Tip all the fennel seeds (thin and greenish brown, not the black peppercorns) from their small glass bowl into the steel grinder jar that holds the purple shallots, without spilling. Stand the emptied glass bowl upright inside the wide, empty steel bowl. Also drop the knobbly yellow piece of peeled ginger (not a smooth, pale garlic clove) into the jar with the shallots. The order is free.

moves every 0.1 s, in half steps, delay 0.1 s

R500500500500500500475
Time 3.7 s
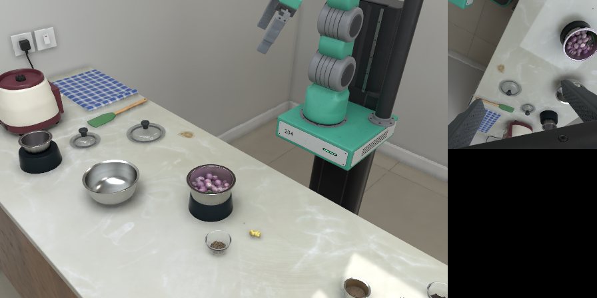C534 R527590514461590520494519402110e589554567

R504506493498506499500
R511516480492514494500
R523528463487526489500
R533540445481538484500
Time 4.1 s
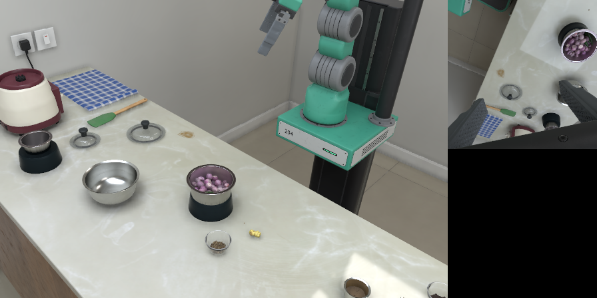C534 R529593511466592519485514402096e588555566

R538548429476550482500
R539552417474556480500
R536552411474560480500
R535552407472562483500
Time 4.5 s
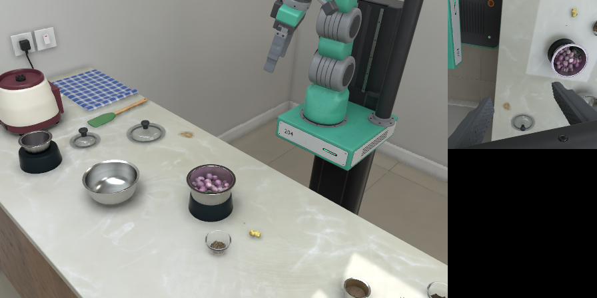C534 R536602496484598513452504412085e585555561

R528550405475564484500
R523550404475566486500
R514548407478566487500
R508546411478564489500e474516459
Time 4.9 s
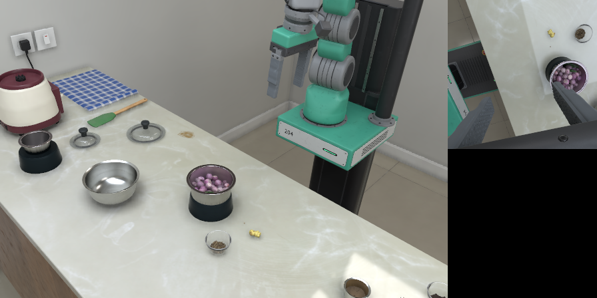C534 R541613477497600502419499441085e581557555

R501544415481562491500
R497544420481558493500
R492544425484558494500
R485546430483562498500
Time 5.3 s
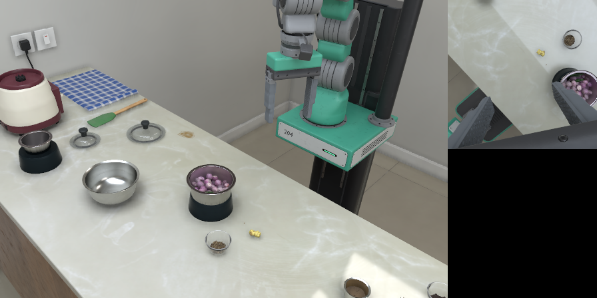C534 R541622462501600492402499479085e578562549

R474554422483566498500
R469558426482568501500
R462560432482570503500
R454564440483570507500
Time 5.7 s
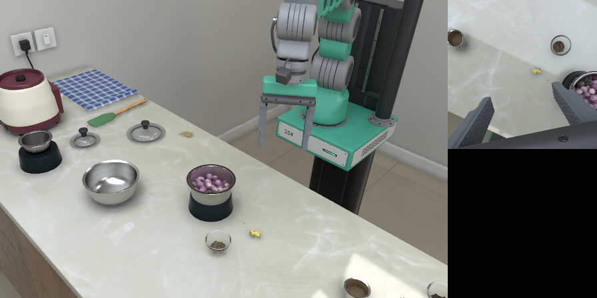C534 R535633448496598482403500524085e578566543

R448570448484570509500
R443572458484570511500
R437576468485568514500
R431582476484566519500
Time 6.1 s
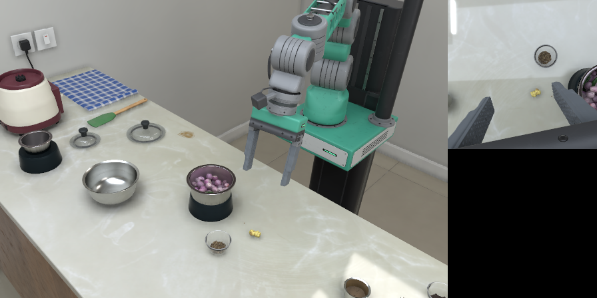C534 R524647439481596479425499566085e577570536

R429588484483564521500
R430592495485556521500
R438594501487546520500
R451588503490532515500
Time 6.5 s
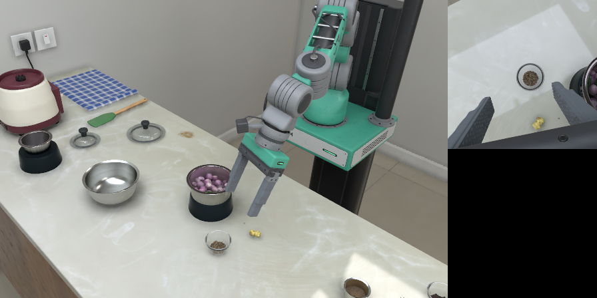C534 R511665437461590482455499589085e576577528

R466578503493520510500
R480558503495510505500
R490542501
R496520499
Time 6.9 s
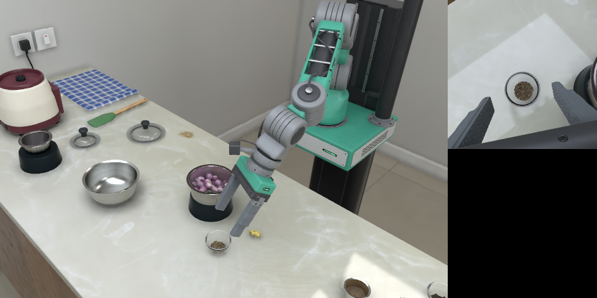C534 R506678438456588483464500593085e575582524

hold
hold
hold
R498510499
R493522496
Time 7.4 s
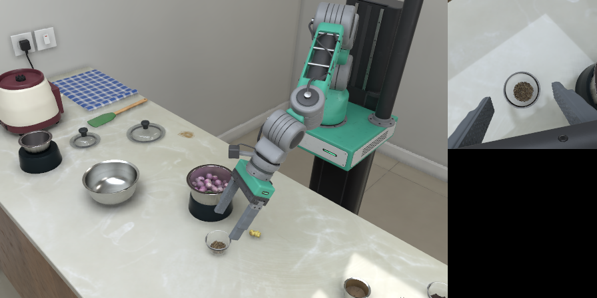C534 R506679437455588482464500593085e574582524

R485536492
R480542489
R481542491
R483538492
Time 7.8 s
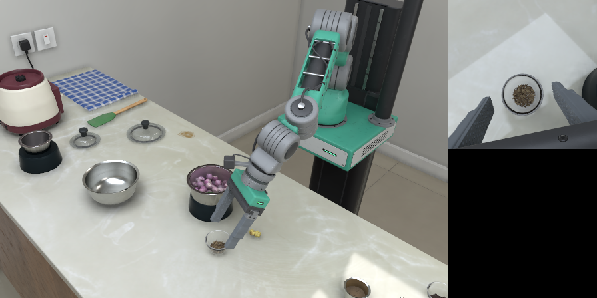C534 R503687436456588483464500593085e572587520

R484528494
R486524495
R491516496
R495512497
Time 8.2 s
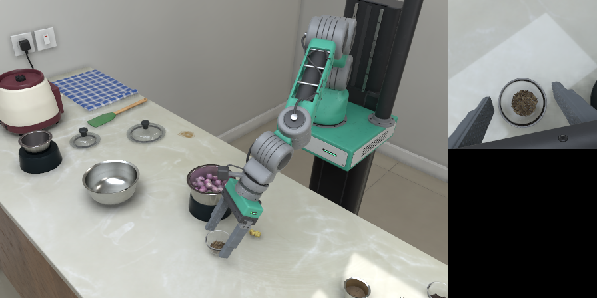C534 R500692435455588483464500593085e570590518

hold
hold
hold
R501500502500502500475
hold
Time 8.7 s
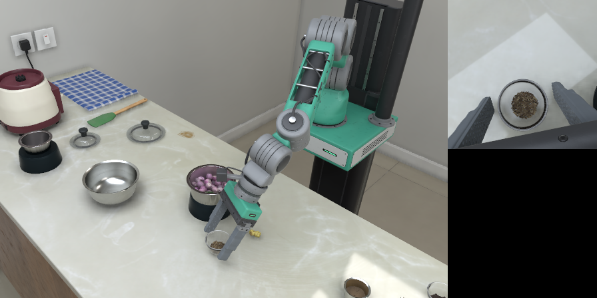C534 R500692434455588482464500593085e570590518

R500500500
hold
hold
hold
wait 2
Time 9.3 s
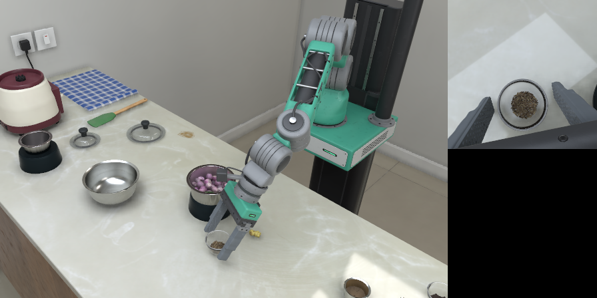C534 R500692435455588483465500594083e570591518

hold
hold
hold
hold
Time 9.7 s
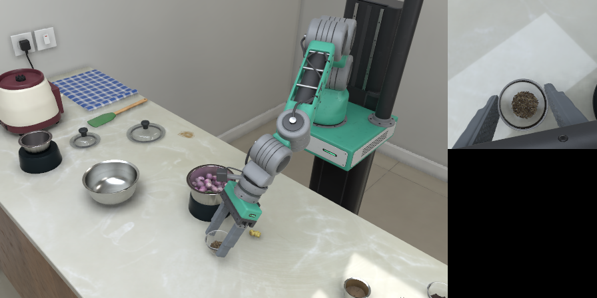C534 R500692435455588483465500594064e570591518

hold
hold
R500486500
R500470500
R499446502498504501500
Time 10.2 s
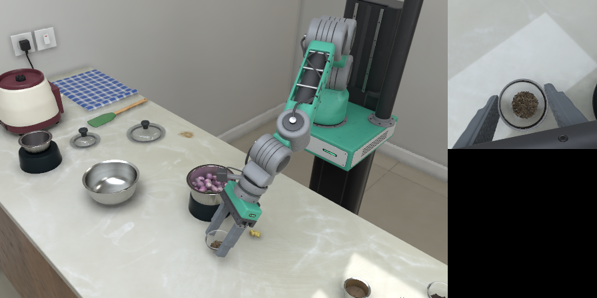C534 R500691434455588483465500594064e570590518

R498430507494512502500
R495420512487526504500
R493422519480538503500
R490424525476546503500
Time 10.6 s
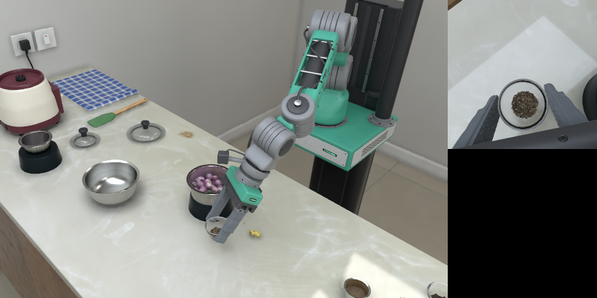C534 R499678436452586482476506597064e573583523

R489428534473546501500
R485432544471546502500
R483440552473546499500
R482450561472544495500
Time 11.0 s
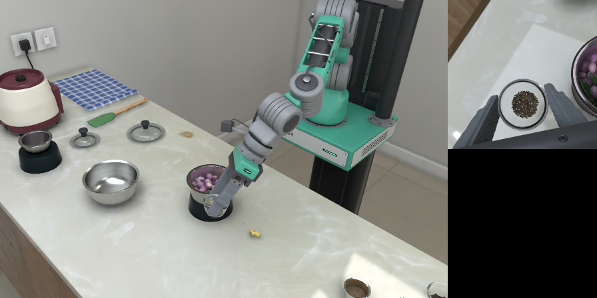C534 R497665442446582482502522597064e575578529

R479462568471544493500
R478476570471540492500
R479492568473536491500
R484510556475530492500
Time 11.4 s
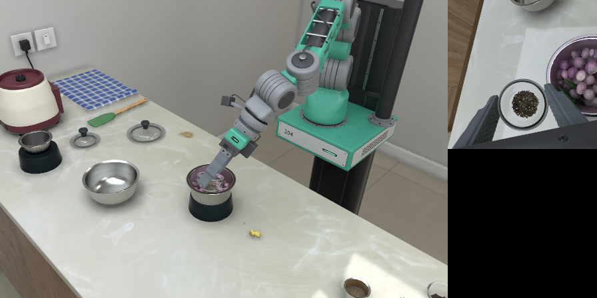C534 R493657456444581482534542584064e578571542

R489520542481524493500
R494522522486518495500
R496520509491512496500
hold
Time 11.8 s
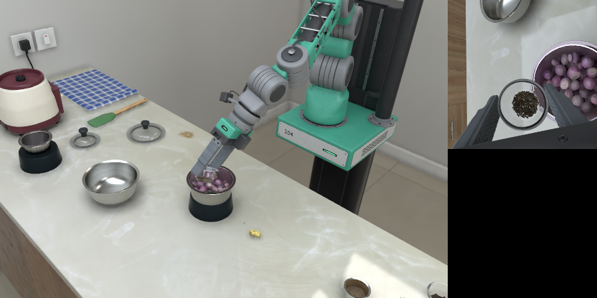C534 R491660464445581480548550572064e578570546

R501506502498502499500
hold
R500500500
hold
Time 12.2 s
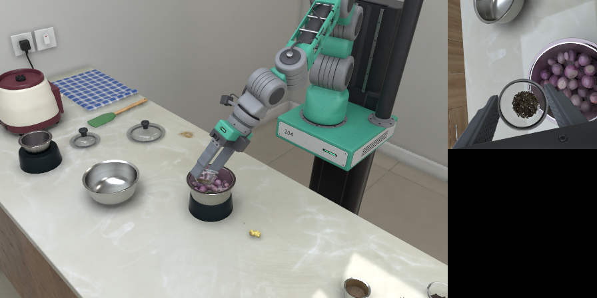C534 R491662464445581480550551570064e578571546

hold
R500500500495506497500
R501500502488512495500
R501500502481520493500
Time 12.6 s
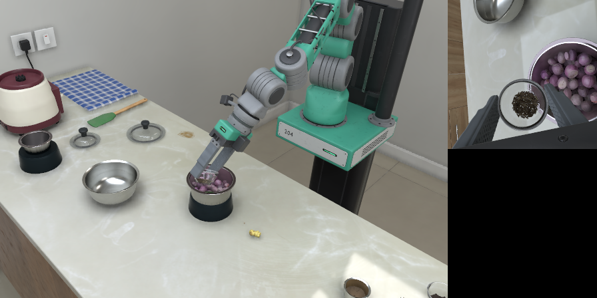C534 R491662464445581480552552568064e578570546

R501500504475524490500
R503500503469528486500
R504502505466530482500
R504504505464530481500
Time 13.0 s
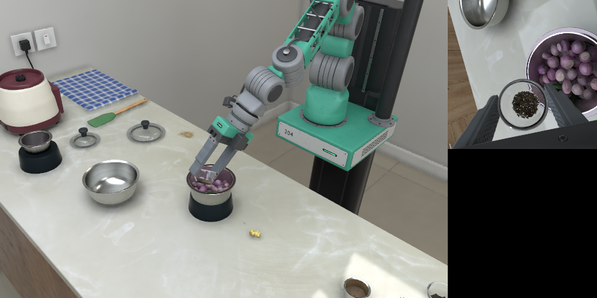C534 R491662465447581475566558548064e578570550

R503504503464528481500
R504504505461526480500
R504502505461524478500
R504506505461522478500
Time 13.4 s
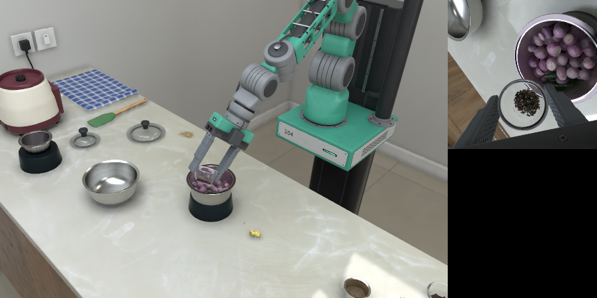C534 R492663466452580464580557518064e579569555

R503504503461520478500
R504504505460518476500
R504504505458516476500
R504502505459512478500
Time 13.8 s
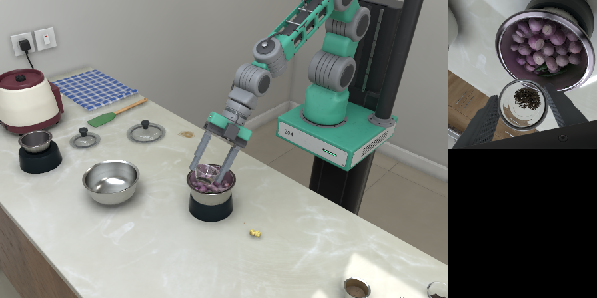C534 R493664466458575449589544493064e580569559

R504502505459510478500
R504502505461508480500
R503500503464506481500
R503500503467504484500
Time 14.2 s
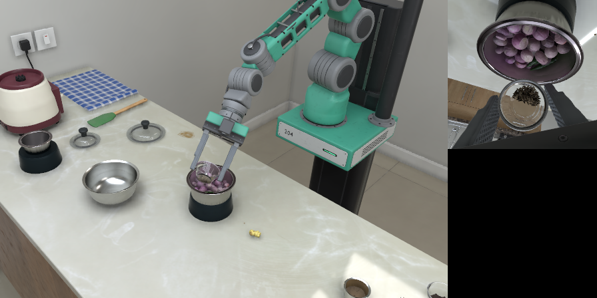C534 R493664467464564432593527476064e578570562

R501498504469502486500
R504500505472502487500
R503498503470500490500
R503496503471500492500
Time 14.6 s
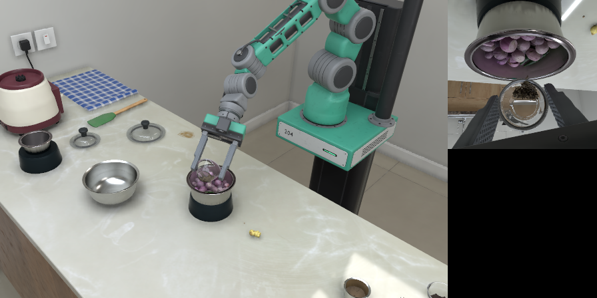C534 R494664468468552421595512470064e573572562

R504498505471500492500
R502496506469498494500
R504498505470498496500
R502496506471498502500
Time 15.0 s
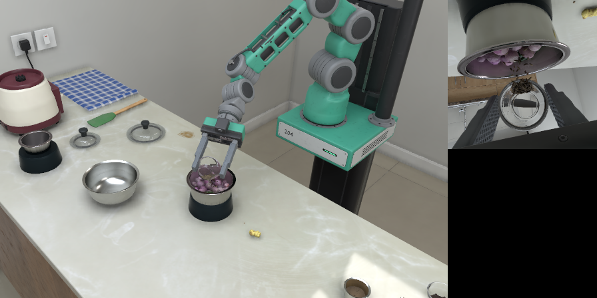C534 R495663469471537412595502469064e566577562

R502498506472500506500
R501498504477500506500
R501500504483500505500
hold
